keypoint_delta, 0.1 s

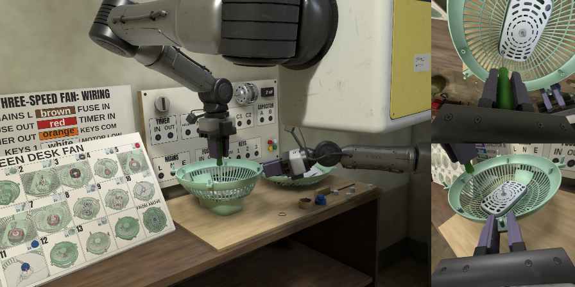R 137 298 1027, -95 26 18, 19 0 98, 16. L -5 232 994, 0 100 0, 78 0 62, 19. Base. Camera 431, -1 20 98, 100 6 0

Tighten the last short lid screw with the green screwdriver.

R499500500502500508499500494 L499500500481500504520500494 B500500500
